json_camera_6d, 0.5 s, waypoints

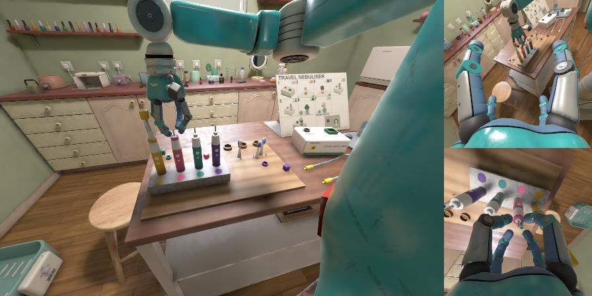R -126 -51 382, -1 84 54, -96 -15 23, 29, tips 0 -21 123, 21 0 123, 0 21 123, -21 0 123. L -356 -55 -45, 49 -9 87, 86 -15 -50, 126, tips 0 73 123, 73 0 123, 0 -73 123, -73 0 123. Base. Head -49 33. Camera 349, 0 -84 -55
{"right": {"position": [-0.126, -0.051, 0.382], "rotation": [-0.275, 0.517, -0.811, -0.961, -0.152, 0.229], "gripper": 0.029, "thumb": [0.000, -0.021, 0.123], "index": [0.021, 0.000, 0.123], "middle": [0.000, 0.021, 0.123], "ring": [-0.021, 0.000, 0.123]}, "left": {"position": [-0.356, -0.055, -0.045], "rotation": [-0.174, -0.985, -0.005, 0.856, -0.148, -0.496], "gripper": 0.126, "thumb": [0.000, 0.073, 0.123], "index": [0.073, 0.000, 0.123], "middle": [0.000, -0.073, 0.123], "ring": [-0.073, 0.000, 0.123]}, "base": [0.000, 0.000, 0.000], "head": [-0.854, 0.577]}

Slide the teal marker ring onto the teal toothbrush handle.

{"right": {"position": [-0.145, -0.092, 0.442], "rotation": [-0.133, 0.533, -0.836, -0.991, -0.074, 0.111], "gripper": 0.032, "thumb": [0.000, -0.023, 0.123], "index": [0.022, 0.000, 0.123], "middle": [0.000, 0.023, 0.123], "ring": [-0.023, 0.000, 0.123]}, "left": {"position": [-0.356, -0.055, -0.045], "rotation": [-0.174, -0.985, -0.005, 0.855, -0.149, -0.496], "gripper": 0.126, "thumb": [0.000, 0.073, 0.123], "index": [0.073, 0.000, 0.123], "middle": [0.000, -0.073, 0.123], "ring": [-0.073, 0.000, 0.123]}, "base": [-0.001, 0.000, -0.001], "head": [-0.851, 0.576]}
